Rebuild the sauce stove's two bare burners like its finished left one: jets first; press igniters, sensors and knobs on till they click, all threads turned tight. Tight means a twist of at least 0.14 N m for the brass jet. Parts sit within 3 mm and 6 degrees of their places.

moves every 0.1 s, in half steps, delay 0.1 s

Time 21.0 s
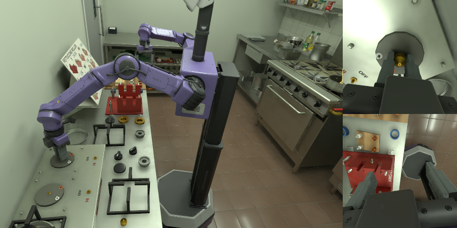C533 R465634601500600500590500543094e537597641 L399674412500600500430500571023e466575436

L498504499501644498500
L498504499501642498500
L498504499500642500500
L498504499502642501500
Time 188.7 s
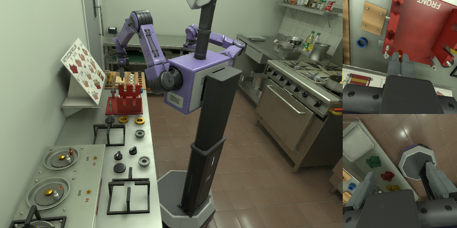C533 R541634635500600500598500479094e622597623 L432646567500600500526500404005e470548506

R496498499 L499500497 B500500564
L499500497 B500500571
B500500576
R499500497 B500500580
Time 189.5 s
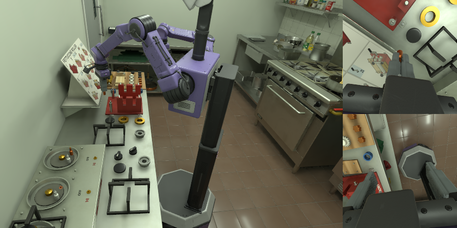C533 R487634617500600500597500522094e562596641 L417646509501600500565500424005e479548468

B500500576
B500500570
B500500562
B500500553
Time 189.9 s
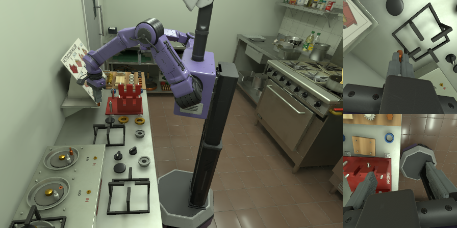C533 R465634601500600500591500542094e534596640 L419646480500600501579500439005e488548454

L501500503 B500500543
R501500503 B500500532
B500500520
R503500503
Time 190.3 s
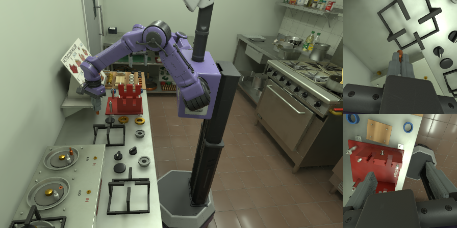C533 R455634591500600500586500552094e523596638 L423646466500600501585500448005e493548448

R503500503 L500500504
hold
hold
hold
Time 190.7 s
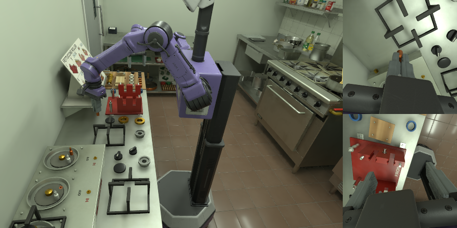C533 R454634590500600500585500553094e521597638 L424646465500600501586500449005e494548447

hold
L499502480500494500500
L497506458500488500500
L492510426500478500500
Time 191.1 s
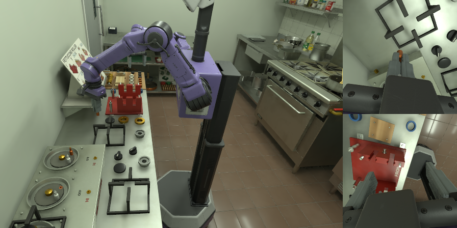C533 R454634590500600500585500553094e521597638 L424646464500600501586500450005e493548447

L489516400500470500500
L487518382500464500500
L487520371500462500500
L486520368498460499500
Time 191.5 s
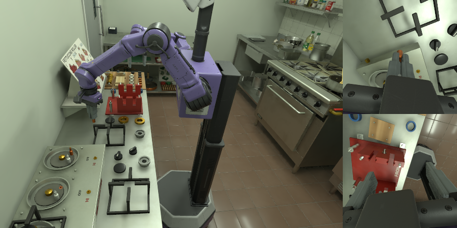C533 R454634590500600500585500553094e521597638 L422649450500600501593500463005e492549441

L486520367498460499500
L485518366497460501500e484522458
L486520367499460502500e482526457
L486518367499460502500
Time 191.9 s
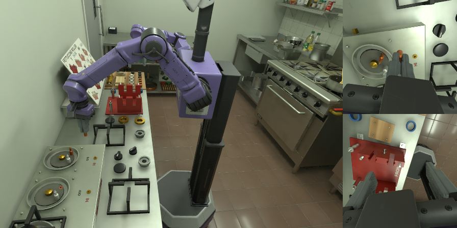C533 R454634590500600500585500553094e521597638 L419652425500600501599500488005e489553431

L486520367498460499500
L486520367498460499500
L486522368498458499500
L485522375499458502500
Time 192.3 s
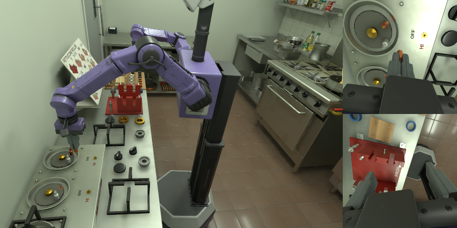C533 R454634590500600500585500553094e521597638 L416656403501600501599499511005e485560422

L488522384499458502500
L488524395497462501500
L490526407498470499500
L493530429498480499500
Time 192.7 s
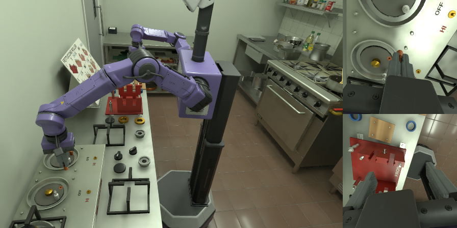C533 R454634590500600500585500553094e521597638 L414660384500600500594500534005e482569415

L494530448500488500500
L497522473
hold
L501502498
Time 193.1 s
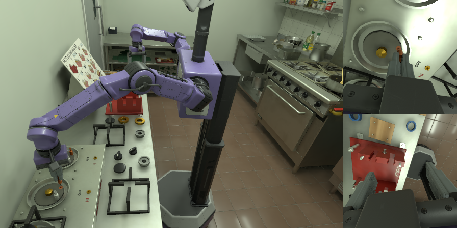C533 R454634590500600500585500553094e521597638 L413664376501600500591499541005e481575412

hold
hold
hold
L498506499499500502500
L498512499
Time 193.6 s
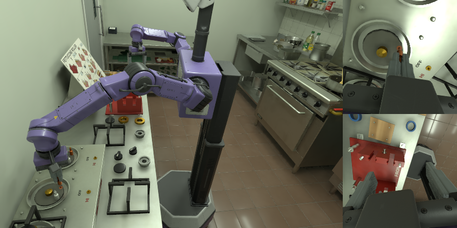C533 R454634590500600500585500553094e521597638 L413664375500600500591499541005e480575411

L498520499
L500522500
L500524500
L500522500
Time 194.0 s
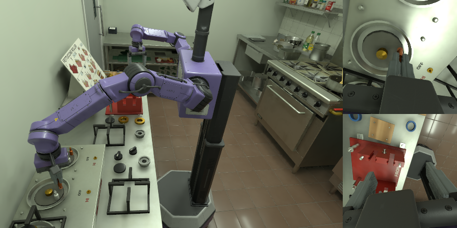C533 R454634590500600500585500553094e521597638 L413667375500600500591500541005e480576411

hold
hold
L500504500
hold
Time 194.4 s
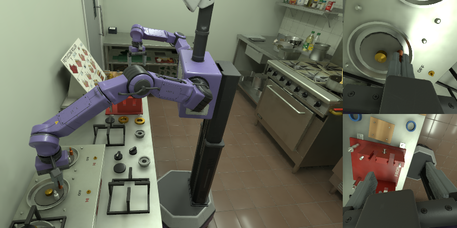C533 R454634590500600500585500553094e521597638 L413669375500600500591501541005e479578411

hold
L500512500
L500522500
L500532500
L500538500
L500540500
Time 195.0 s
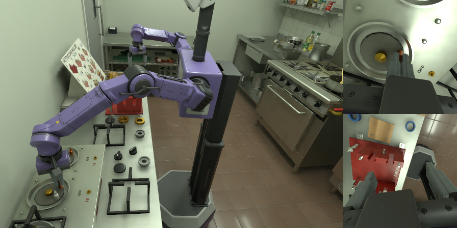C533 R455634590500600499585501553094e521597638 L413670376499600499591502541005e479578411

hold
hold
L501522498
L501508498
L501500498
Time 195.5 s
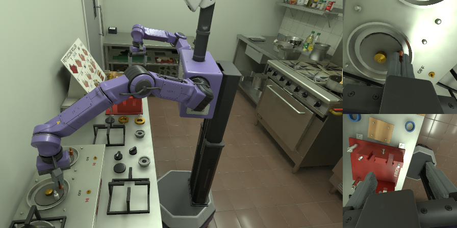C533 R455634590500600499585501553094e521597638 L413670375499600499591501541005e479578411

L500496500
L500494500
hold
hold
L500494500500500500514
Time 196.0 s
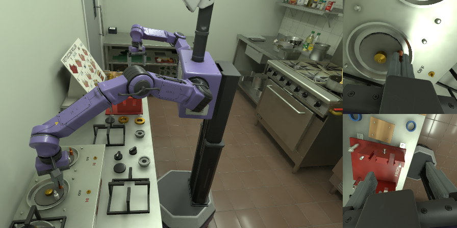C533 R454634590500600500585500553094e521597638 L413670375500600500591500541005e480578411

hold
hold
hold
hold
hold
